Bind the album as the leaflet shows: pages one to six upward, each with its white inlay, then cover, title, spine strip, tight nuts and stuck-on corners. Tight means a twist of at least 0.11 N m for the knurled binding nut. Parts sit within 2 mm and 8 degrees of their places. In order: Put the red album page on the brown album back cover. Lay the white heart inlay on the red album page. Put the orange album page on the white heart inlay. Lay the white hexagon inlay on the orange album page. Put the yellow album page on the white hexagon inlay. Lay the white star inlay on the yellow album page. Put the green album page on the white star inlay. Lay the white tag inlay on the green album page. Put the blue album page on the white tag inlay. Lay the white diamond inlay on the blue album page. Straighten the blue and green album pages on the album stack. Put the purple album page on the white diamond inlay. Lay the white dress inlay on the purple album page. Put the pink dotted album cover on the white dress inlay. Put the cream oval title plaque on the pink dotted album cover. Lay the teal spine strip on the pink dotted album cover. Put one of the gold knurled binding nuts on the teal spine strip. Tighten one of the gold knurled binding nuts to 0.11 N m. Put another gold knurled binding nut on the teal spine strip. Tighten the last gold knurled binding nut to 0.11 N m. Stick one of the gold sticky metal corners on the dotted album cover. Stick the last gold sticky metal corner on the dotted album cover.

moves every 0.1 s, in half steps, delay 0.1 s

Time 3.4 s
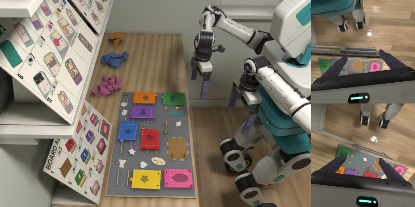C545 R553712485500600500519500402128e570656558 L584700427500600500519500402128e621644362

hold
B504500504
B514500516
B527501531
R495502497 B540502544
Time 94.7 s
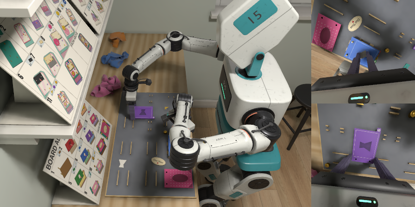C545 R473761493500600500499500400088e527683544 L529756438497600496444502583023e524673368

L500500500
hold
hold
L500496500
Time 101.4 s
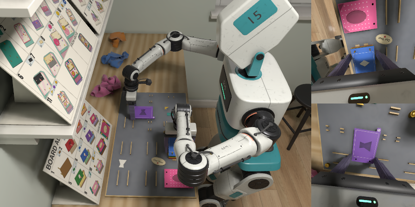C545 R473761493500600500499500400088e527683544 L529758429500600500400500501098e530674356

L500502500500500500491
hold
hold
hold
hold
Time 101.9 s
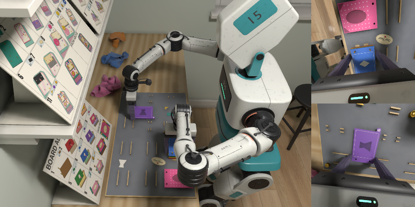C545 R473761493500600500499500400088e527683544 L529759429500600500400500501089e529675356

hold
hold
hold
L500500500500500500487
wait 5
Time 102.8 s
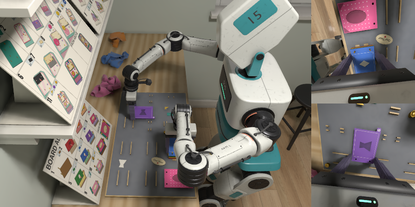C545 R473761493500600500499500400088e527683544 L529759429500600500400500501087e529675356

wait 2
L500498500
L500496500
L499492502
L500488500
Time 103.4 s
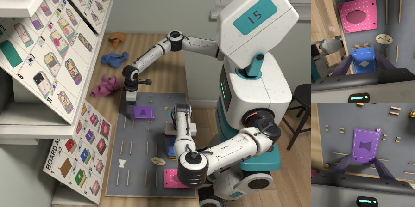C545 R473761493500600500499500400088e527683544 L529758429500600500400500501087e530674356

L500486500
L500484500
L500484500
L500482500
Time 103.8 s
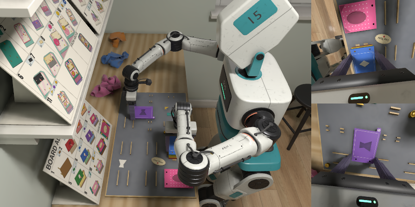C545 R473761493500600500499500400088e527683544 L529755429500600500400500501087e530673355

L500482500e503486500
L500486500e503486500
L500490500
L500492500
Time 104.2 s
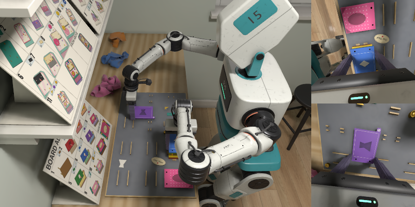C545 R473761493500600500499500400088e527683544 L529752429500600500400500501087e530670355

hold
hold
hold
R500500500500500500510
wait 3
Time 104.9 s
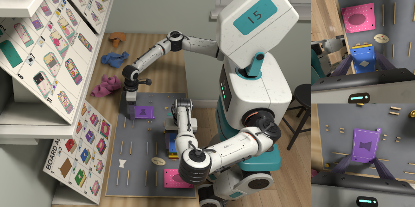C545 R473761493500600500499500400088e527683544 L529751429500600500400500501087e531670355

hold
hold
R500496500 L500500493
R500488500 L500498483
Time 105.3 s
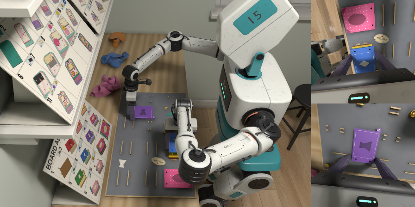C545 R473761493500600500499500400098e527683544 L529751429500600500400500501087e531670355

R500480500 L499498463
R500472500e500482500 L499498443
R511472488500494500460e502478501 L499498426
R531478470500482500460 L499498411
